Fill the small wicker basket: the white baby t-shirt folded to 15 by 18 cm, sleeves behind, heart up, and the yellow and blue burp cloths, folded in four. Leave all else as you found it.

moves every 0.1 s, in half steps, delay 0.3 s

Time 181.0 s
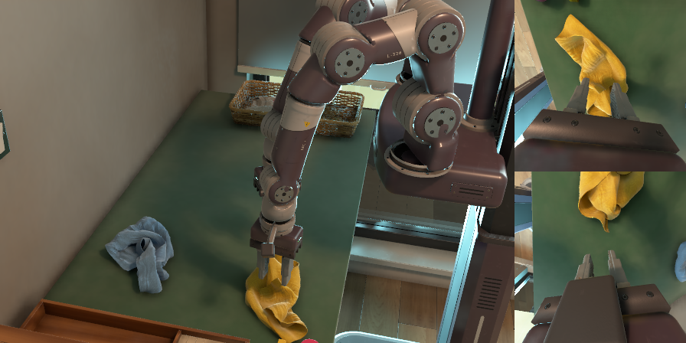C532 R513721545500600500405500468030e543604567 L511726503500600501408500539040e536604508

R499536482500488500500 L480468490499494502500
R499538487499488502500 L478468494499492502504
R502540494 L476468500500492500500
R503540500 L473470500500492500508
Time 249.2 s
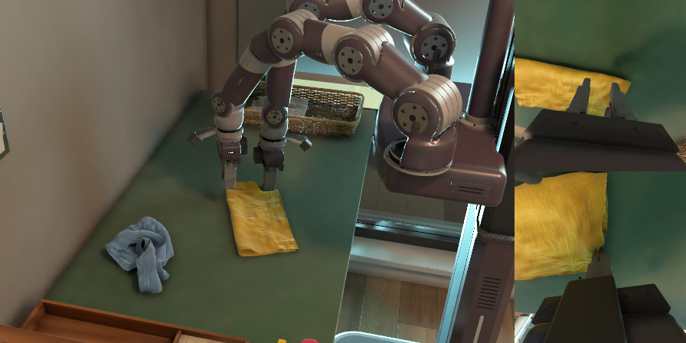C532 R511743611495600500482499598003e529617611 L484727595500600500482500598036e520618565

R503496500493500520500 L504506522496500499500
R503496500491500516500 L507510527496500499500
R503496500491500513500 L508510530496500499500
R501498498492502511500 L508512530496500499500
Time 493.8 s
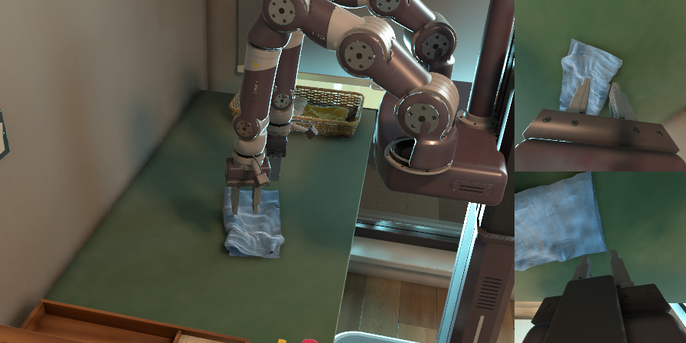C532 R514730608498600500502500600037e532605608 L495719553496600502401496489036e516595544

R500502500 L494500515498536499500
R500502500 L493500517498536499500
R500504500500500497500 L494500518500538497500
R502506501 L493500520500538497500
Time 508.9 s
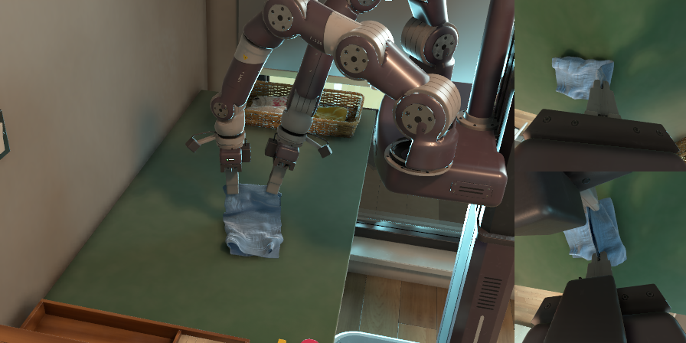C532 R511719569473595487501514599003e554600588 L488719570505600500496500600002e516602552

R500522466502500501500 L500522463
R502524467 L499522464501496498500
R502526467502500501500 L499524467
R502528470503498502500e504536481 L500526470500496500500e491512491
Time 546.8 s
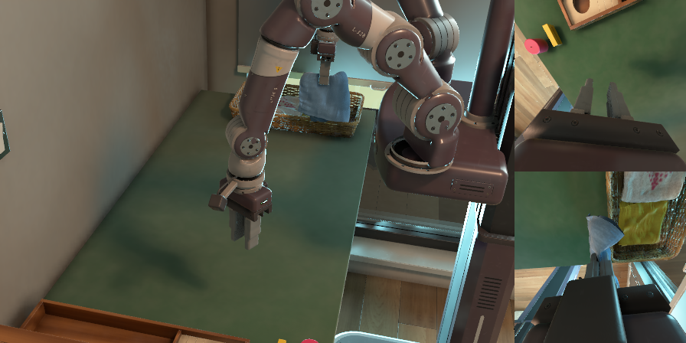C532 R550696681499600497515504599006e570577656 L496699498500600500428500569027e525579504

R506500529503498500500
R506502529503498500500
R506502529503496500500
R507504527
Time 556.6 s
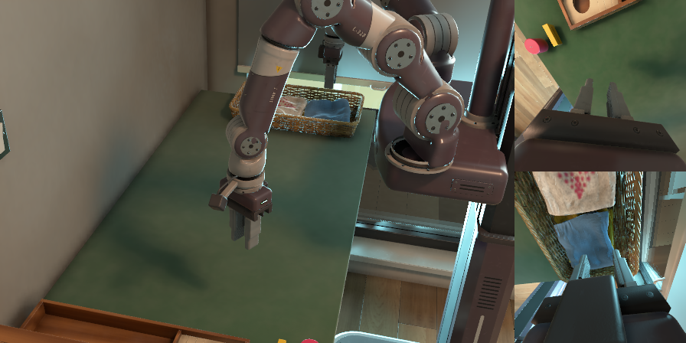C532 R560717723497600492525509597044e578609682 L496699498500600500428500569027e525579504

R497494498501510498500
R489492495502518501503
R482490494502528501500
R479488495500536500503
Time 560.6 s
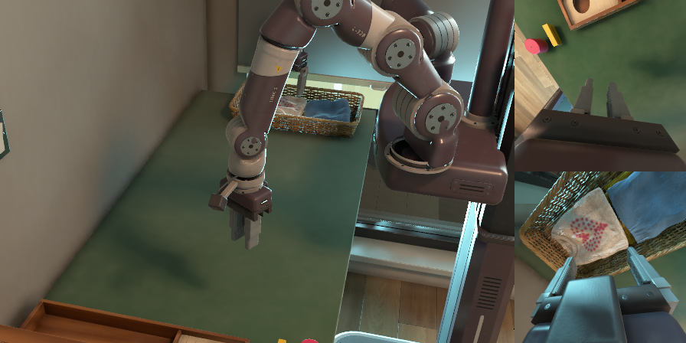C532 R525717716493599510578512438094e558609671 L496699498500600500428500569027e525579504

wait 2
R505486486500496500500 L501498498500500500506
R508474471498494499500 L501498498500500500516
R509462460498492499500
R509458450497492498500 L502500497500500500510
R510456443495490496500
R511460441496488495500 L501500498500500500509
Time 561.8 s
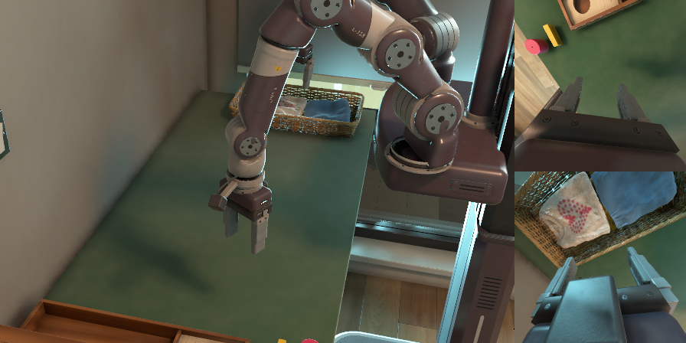C532 R528705701495600507584508447094e559594664 L496699498500600500427500569062e524579504

R509476433495490496500
R508478434497490498500 L501500498500500500505
R508480434497490498500 L503500500
R509482433497490498500 L503498500502500501506
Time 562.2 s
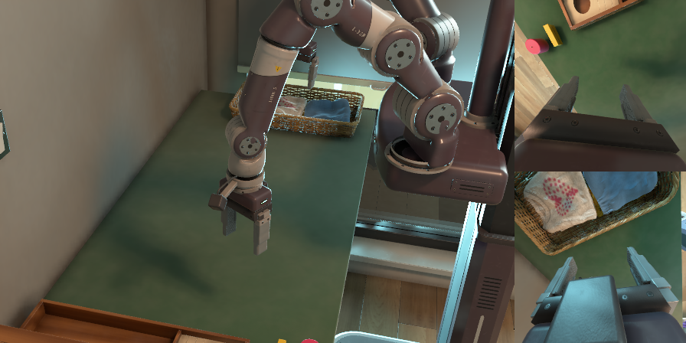C532 R530699687496600505588506453094e560585656 L496699498500600500427500569074e524579505

R508484431497490498500
R508486431497490498500 L503498500500500500506
R506488430497490498500
R507492433497490498500
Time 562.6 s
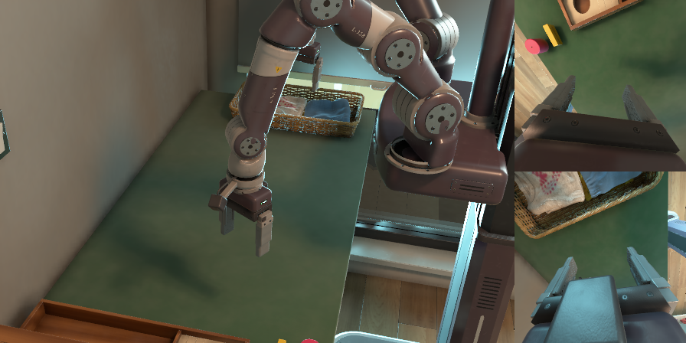C532 R531695673497600503592504460094e560579648 L496699498500600500427500569085e524579504

R506496445497492498500 L500498500
R505498459497494498500
R502498480
hold
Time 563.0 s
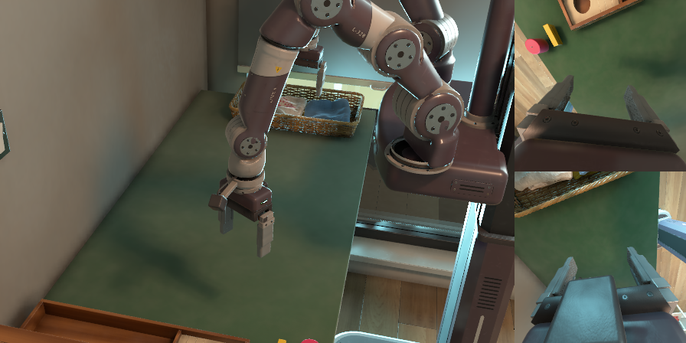C532 R533693659499600502594502467094e560574640 L496699498500600500427500569091e525579504

hold
hold
hold
hold
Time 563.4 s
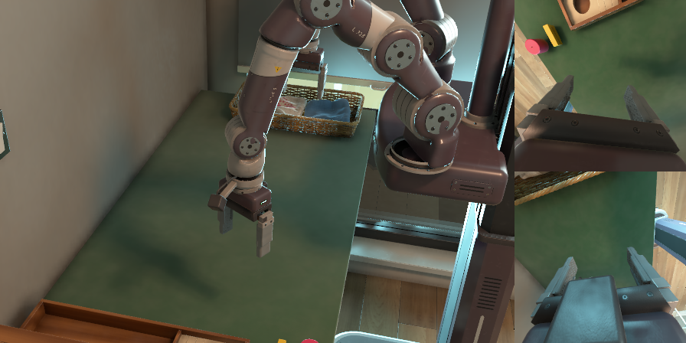C532 R533693655500600501595501468094e560573637 L495699498500600500427500569091e524579505

L501500498
hold
hold
L503498500
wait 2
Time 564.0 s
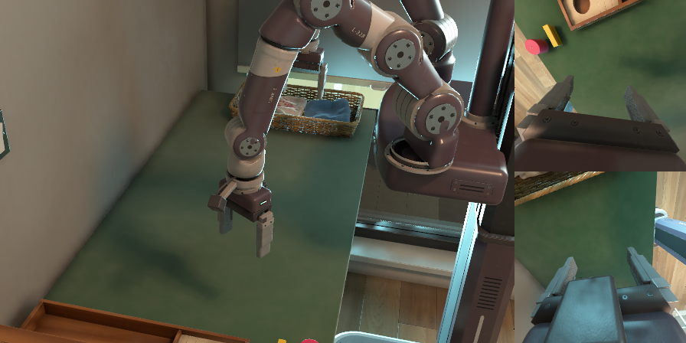C532 R533693655500600500595500468094e560573638 L495699498500600500427500569091e524579504

hold
hold
hold
hold
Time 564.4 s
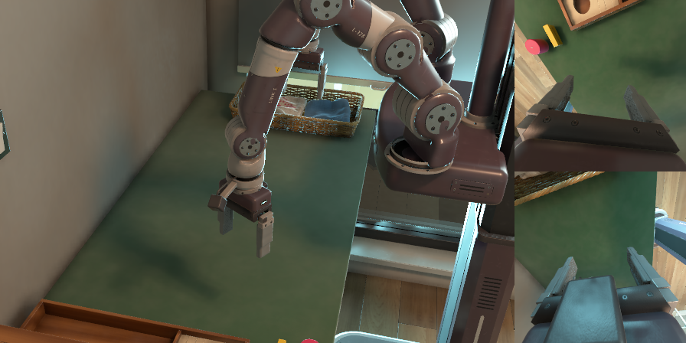C532 R533693655500600500595500468094e560573638 L496699498500600500427500569091e524579504

hold
hold
hold
hold
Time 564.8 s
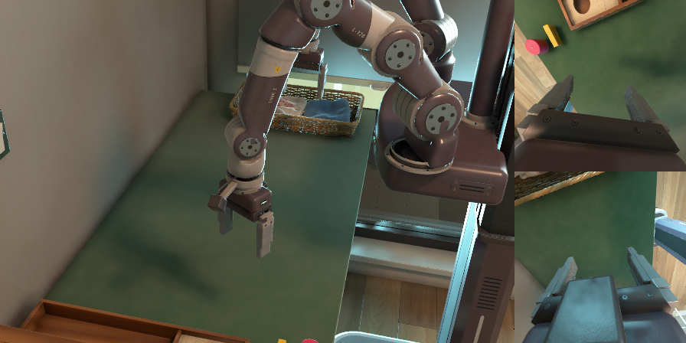C532 R533693655500600500595500468094e560573638 L496699498500600500427500569091e524579504

done
